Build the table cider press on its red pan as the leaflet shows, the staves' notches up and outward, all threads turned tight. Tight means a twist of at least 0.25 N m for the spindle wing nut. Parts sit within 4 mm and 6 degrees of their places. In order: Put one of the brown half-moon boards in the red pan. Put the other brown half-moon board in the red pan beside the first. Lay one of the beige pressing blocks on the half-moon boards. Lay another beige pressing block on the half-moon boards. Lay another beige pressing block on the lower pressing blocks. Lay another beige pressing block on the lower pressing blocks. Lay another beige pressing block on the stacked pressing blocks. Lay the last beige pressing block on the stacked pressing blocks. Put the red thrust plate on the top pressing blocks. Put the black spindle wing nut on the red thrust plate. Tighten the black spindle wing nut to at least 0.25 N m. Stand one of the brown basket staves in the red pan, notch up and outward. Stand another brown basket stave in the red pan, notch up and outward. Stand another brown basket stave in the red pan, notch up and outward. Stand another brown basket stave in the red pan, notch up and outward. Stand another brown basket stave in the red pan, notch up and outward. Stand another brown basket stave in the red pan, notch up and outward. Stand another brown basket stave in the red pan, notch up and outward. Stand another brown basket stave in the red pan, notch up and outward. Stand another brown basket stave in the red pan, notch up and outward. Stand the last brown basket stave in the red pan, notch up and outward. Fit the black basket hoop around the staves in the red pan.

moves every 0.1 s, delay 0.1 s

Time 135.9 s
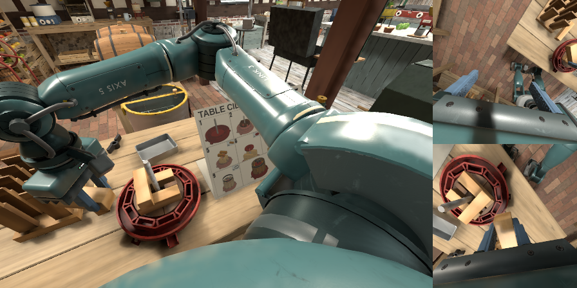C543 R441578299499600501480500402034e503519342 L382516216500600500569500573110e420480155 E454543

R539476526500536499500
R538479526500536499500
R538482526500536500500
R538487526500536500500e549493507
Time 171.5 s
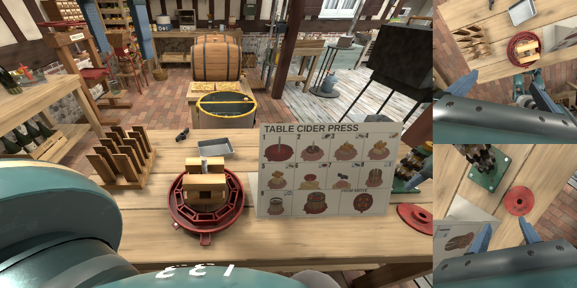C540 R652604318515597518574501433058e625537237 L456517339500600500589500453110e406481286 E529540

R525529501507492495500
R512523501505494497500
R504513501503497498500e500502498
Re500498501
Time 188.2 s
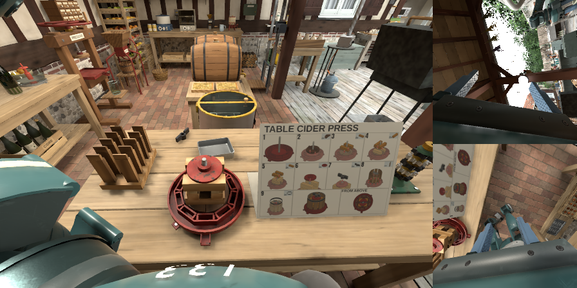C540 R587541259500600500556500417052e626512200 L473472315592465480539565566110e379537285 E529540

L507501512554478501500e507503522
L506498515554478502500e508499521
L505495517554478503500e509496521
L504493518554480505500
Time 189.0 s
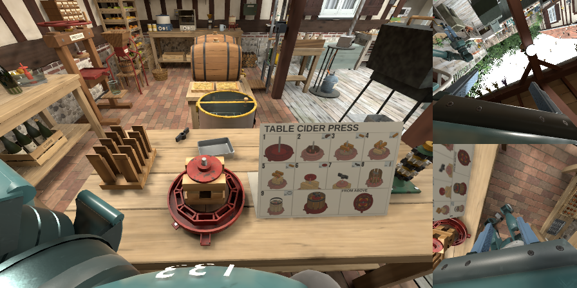C540 R587541259500600500556500417052e626511200 L476468329600503506498422563110e389531304 E529540

L490498520546491524500
L493504522540494527500
L504515521534499530500e520475515
L522529516527505532500e519476512
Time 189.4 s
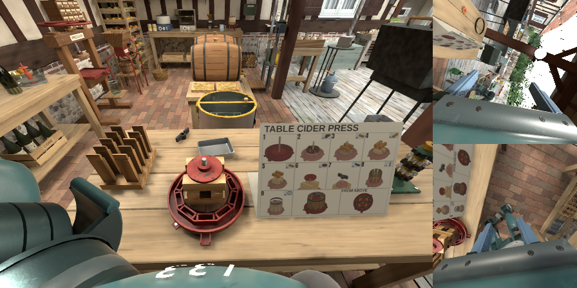C540 R587541259500600500556500417052e626511200 L474470338591533524532406508110e397521312 E529540

L534541508518510531500e517481510
L537547502511512528500e515484508
L533547499507512524500e514485506
L527545497506513522500e513487505
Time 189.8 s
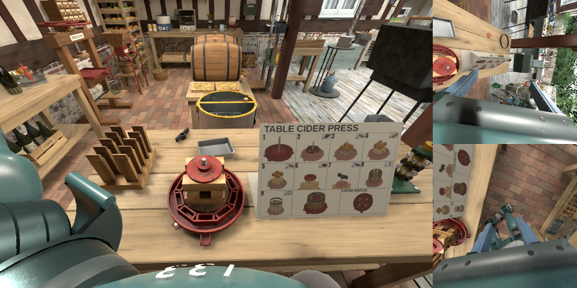C540 R587541259500600500556500417052e626512200 L488489340575564520567428482110e403513315 E529540

L522545496505513522500e512489505
L517543496504513521500e512488504
L513541496504512519500e511488503
L508538496503512518500e510489502
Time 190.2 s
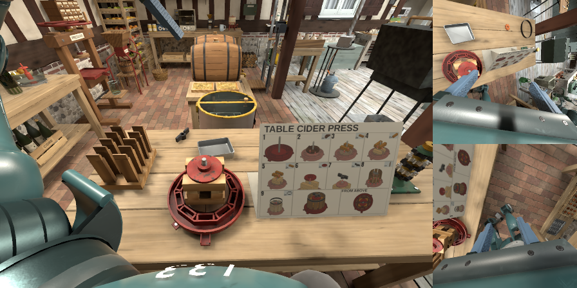C540 R587541259500600500556500417052e626512200 L496507338555583512580453463110e409508317 E529540

L505536495502511517500e510489501
L502534496502511516500e510490501
L500531496501510515500e509491501
L498528496500510514500e509490500
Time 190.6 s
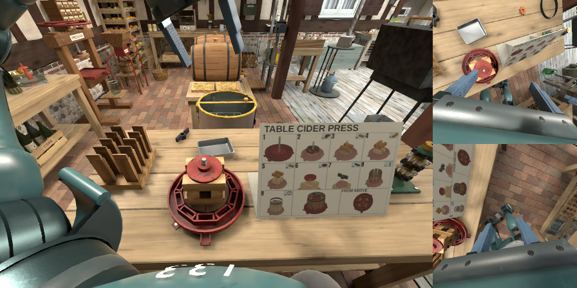C540 R587541259500600500556500417052e626512200 L497522336534594507582474449110e413504318 E529540

L497526496500509513500e508491500
L496523496500508512500e507493500
L494520497500507511500e506493499
L494518497499507510500e506493499
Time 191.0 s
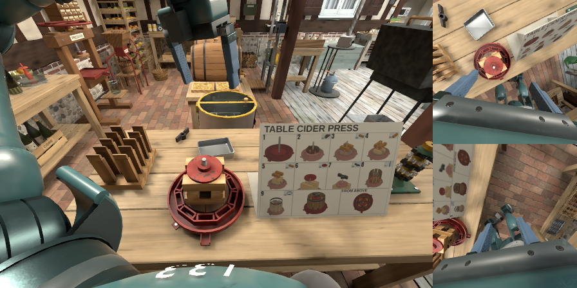C540 R587541259500600500556500417052e626512200 L495532335517598504578489439110e416501317 E529540

L494516497499506509500e505494500
L494514498499505508500e504496500
L495511498499504506500e504496499
L495509498499504505500e503497499
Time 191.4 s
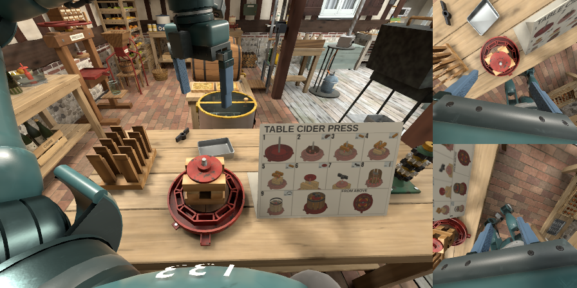C540 R587541259500600500556500417052e626512200 L493538334506600501574496433110e418499317 E529540

L496507499500503504500e503497500
L497506499500502504500e502497500
L498504500e502498500
L499502500499501501500e501500500
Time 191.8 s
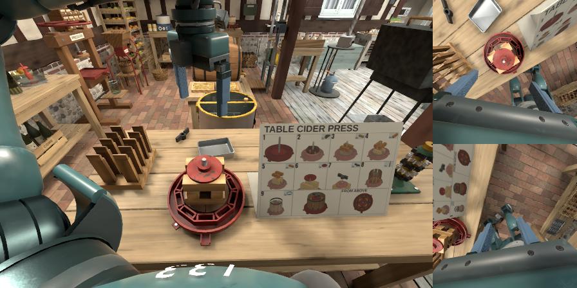C540 R587541259500600500556500417052e626512200 L491541333500600500572500430110e419498317 E529540

hold
hold
hold
B498502497
B493507489
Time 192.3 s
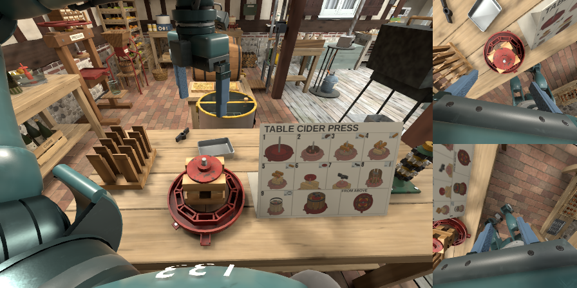C540 R587541259500600500556500417052e625512199 L491541333500600500571500430110e419498317 E529540

B487515476
L498500499 B480522464
B475528455
B472532450
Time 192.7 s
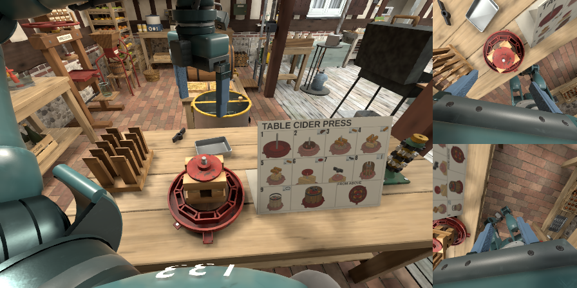C540 R587541259500600500556500417052e623512196 L491541333500600500571500430110e418498318 E529540

B471535447
B471534447
B473531450
B477526457
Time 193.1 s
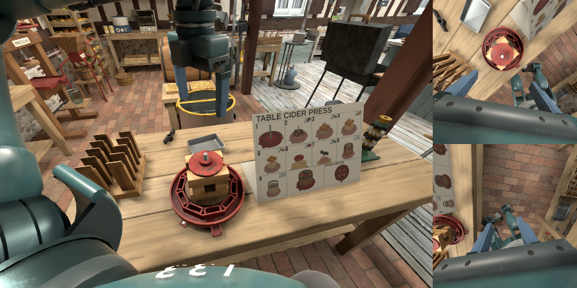C540 R587541259500600500556500417052e623512197 L491541333500600500571500430110e419498318 E529540

B483520467
B489513479
hold
hold
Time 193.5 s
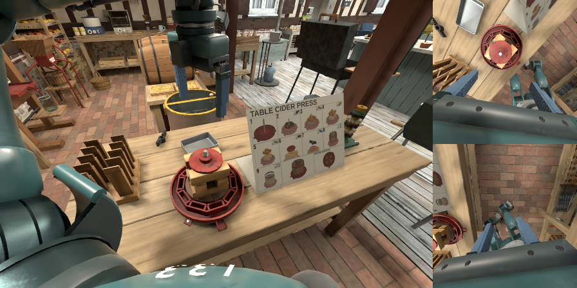C540 R587541259500600500556500417052e626512200 L491541333500600500571500430110e419498317 E529540

hold
hold
hold
hold
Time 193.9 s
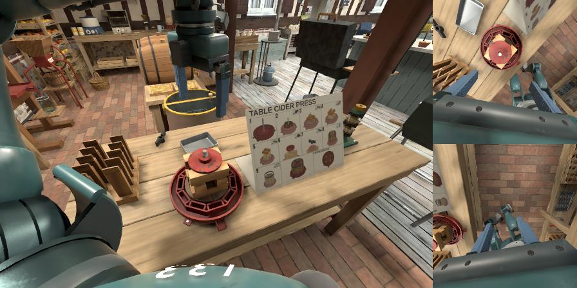C540 R587541259500600500556500417052e626512200 L491541333500600500571500430110e419498317 E529540

hold
L496499506502497498460
L490498514503493497460
L480502526504491496460
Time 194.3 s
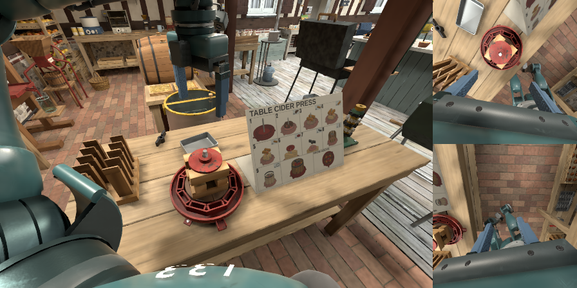C540 R587541259500600500556500417052e625512200 L490541335502600502574500432102e416499317 E529540

L473508536505490496460
L469514540506490496461e476520495
L469516540506491497500e478519494
L469517539505492497500e481521496
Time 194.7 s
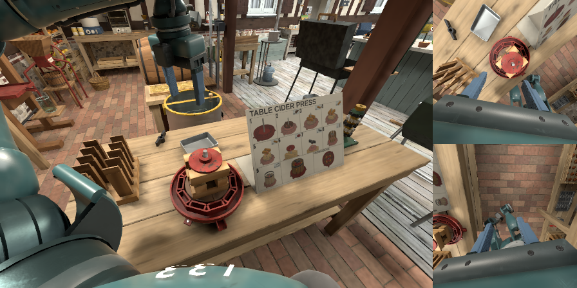C540 R587541259500600500556500417052e626512199 L478545350507599509583499444066e406508315 E529540

L469519540505492497500e484521497
L469521540505492498500e486519496
L470522538505493498500e489521498
L471523537505493498500e490522499
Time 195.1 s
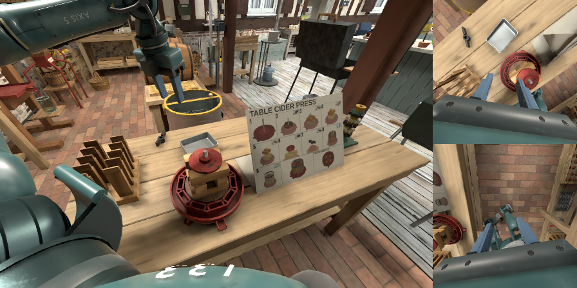C540 R587541259500600500556500417052e626512200 L465553367509598517588500453050e400517314 E529540

L470525538505493498500
L471526537505493498500
L472527536505493498500
L473529535504493499500
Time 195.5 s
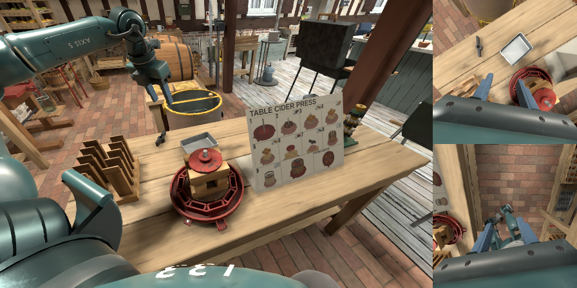C540 R587541259500600500556500417052e626512200 L452564383510596525593500463050e397524313 E529540

L473532533504493499500
L474534532505493499500
L475536531505493498500
L478537529505494499500
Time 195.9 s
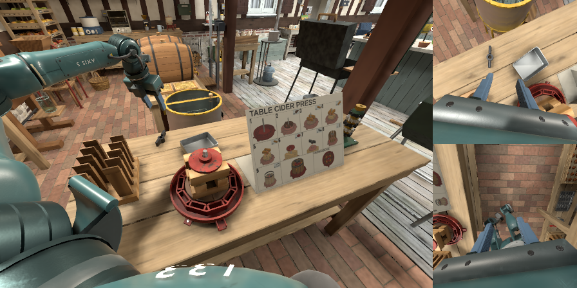C540 R587541259500600500556500417052e626512200 L441578397509595531596500472050e398528315 E529540

L480540527505494499500
L482543524505494499500e506515508
L485545520504494499500
L489546515504494499500
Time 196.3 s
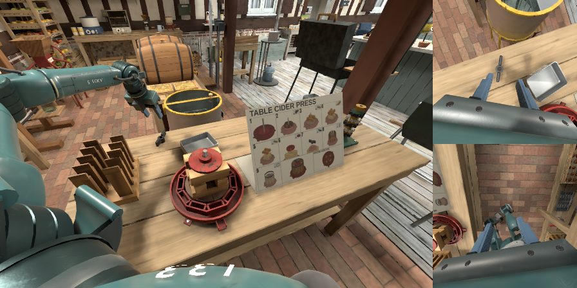C540 R587541259500600500556500417052e626512200 L432596407507592538598500481050e401533318 E529540

L493544511504495499500
L496536506503496499500
L499524503
L501512501501499500500
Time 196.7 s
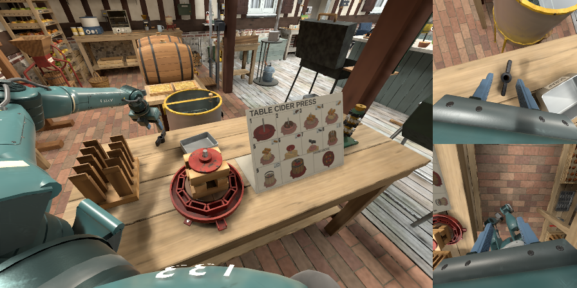C540 R587541259500600500556500417052e626511199 L428613411506590543599500487050e404537321 E529540

hold
hold
hold
hold
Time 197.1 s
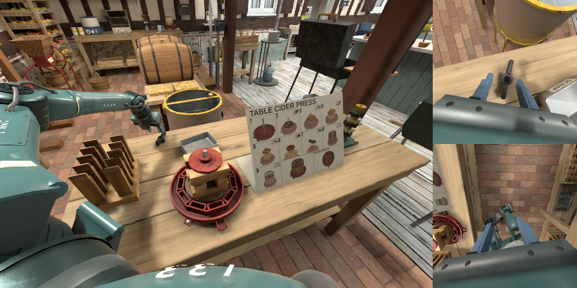C540 R587541259500600500556500417052e626511200 L429615412505590543599500488050e404538321 E529540

L505507502500502500500
L509516504500503500500
L507525504
L503530502
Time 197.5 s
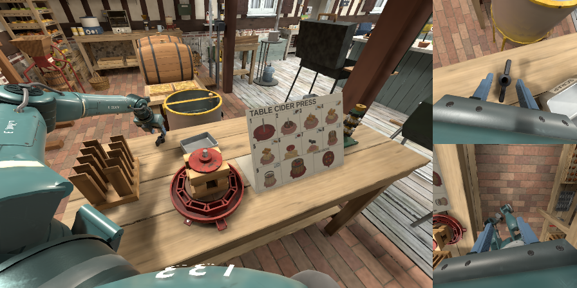C540 R587541259500600500556500417052e626511200 L431621413506590543599500485050e408540324 E529540

L501526500
L500518500
L500509500
hold
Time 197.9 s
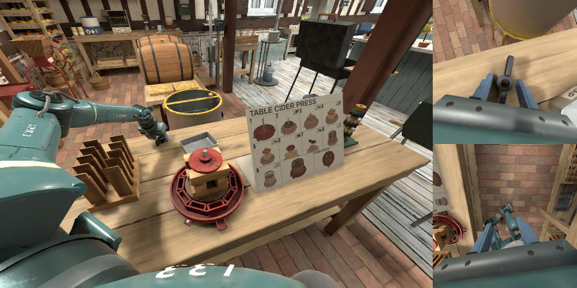C540 R587541259500600500556500417052e626511200 L431629413506590543599500485050e410544326 E529540

L500500500
L500500500501500501460
L500500500500500501460
L500500500500500500460
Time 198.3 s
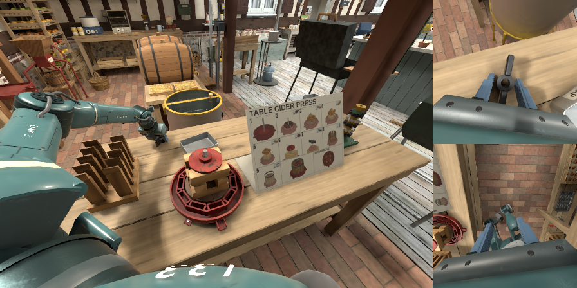C540 R587541259500600500556500417052e626511200 L431629413506590543599501485035e411544326 E529540

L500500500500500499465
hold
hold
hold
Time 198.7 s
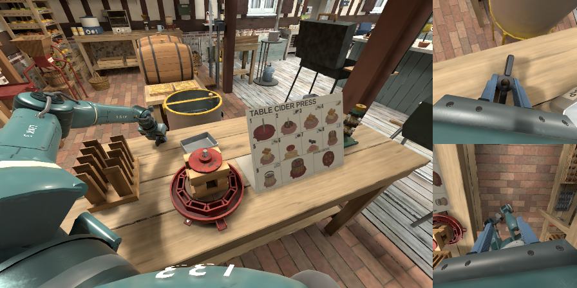C540 R587541259500600500556500417052e626512200 L431629413506590543599500485031e410544326 E529540

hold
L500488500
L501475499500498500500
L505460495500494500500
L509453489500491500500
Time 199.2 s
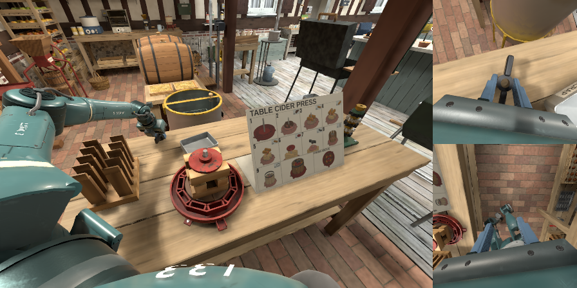C540 R587541259500600500556500417052e626511200 L432620412505590544599500489032e407539323 E529540

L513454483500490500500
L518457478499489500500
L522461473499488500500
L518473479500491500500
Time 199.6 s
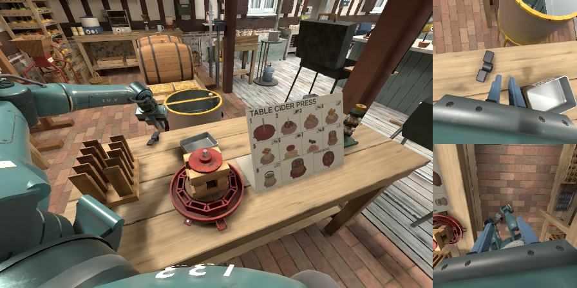C540 R587541259500600500556500417052e626511200 L439601403497590544600500506007e401533318 E529540

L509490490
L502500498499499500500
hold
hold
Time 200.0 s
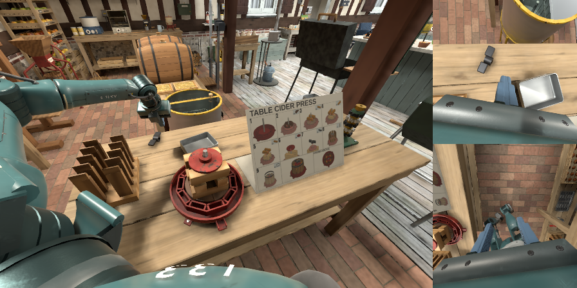C540 R587541259500600500556500417052e626511199 L442598401496590543600500509000e400533318 E529540

L500500500500500500540
L500500500500500500540
L500500500500500500540
L500500500500500500539
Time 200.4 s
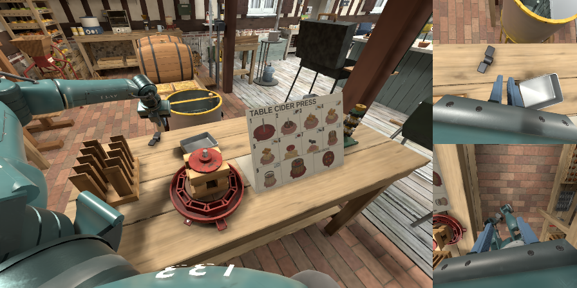C540 R587541259500600500556500417052e626511200 L442598401496590543600500509020e400533318 E529540

hold
hold
hold
hold
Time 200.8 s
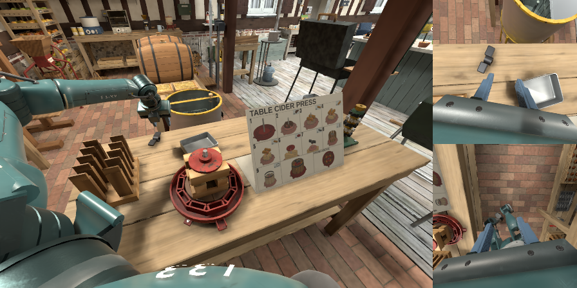C540 R587541259500600500556500417052e626511200 L442598401496590543600500510050e400533318 E529540

hold
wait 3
L491501502498503500496
L480505504496506499500
L469514506495508499500
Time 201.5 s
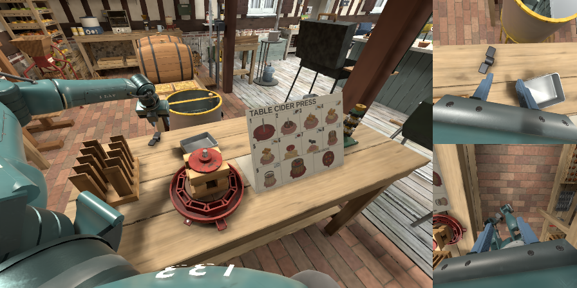C540 R587541259500600500556500417052e626511200 L437599401498591541600500505046e399533317 E529540

L464524508495508499500
L466533507495507500500
L473537505496507500500
L484532503498505500500
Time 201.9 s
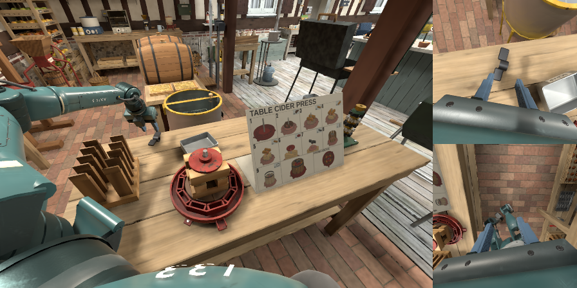C540 R587541259500600500556500417052e626512200 L424612404503594534600499494046e400537317 E529540

L493523502499503500500
L499512500
hold
hold
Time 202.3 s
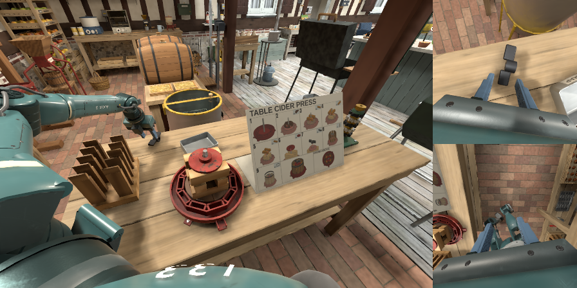C540 R587541259500600500556500417052e626511200 L422618404504594533600499491046e401539319 E529540

hold
hold
L500507500500500502500
L501514500501501503500
L501519500
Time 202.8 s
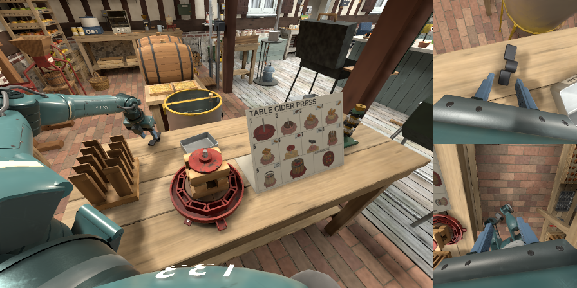C540 R587541259500600500556500417052e626512200 L422620404502594533600501491046e402540320 E529540

L501520500
L500517500
L500513500
L500507500
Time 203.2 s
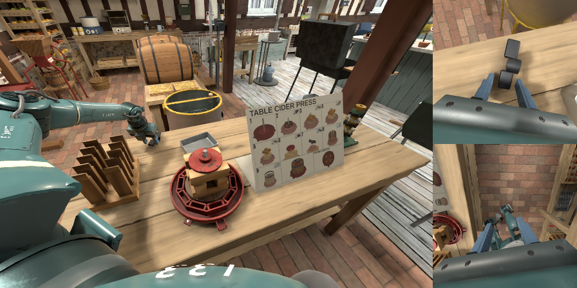C540 R587541259500600500556500417052e626511200 L422628404502594534600502491046e404542321 E529540

hold
hold
L500499500500500500460
L500499500500500500460
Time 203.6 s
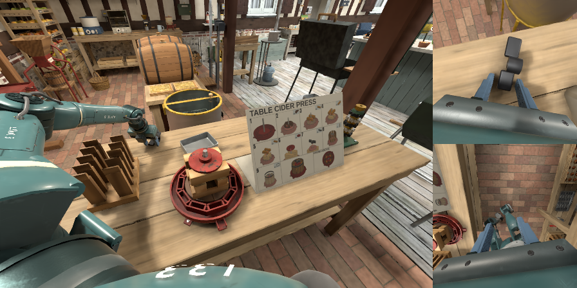C540 R587541259500600500556500417052e626511200 L422629404502594534600502490041e404542321 E529540

L500500500500500500460
hold
hold
hold
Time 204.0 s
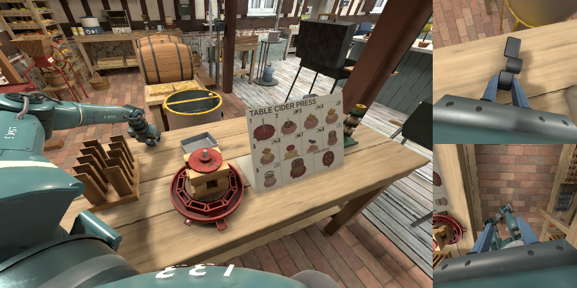C540 R587541259500600500556500417052e626512200 L422629404502594534600501490027e404542321 E529540

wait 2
L500489500500500501500e498494500
L500476500e493487495
L502460499500501502500
L503451495500501503500
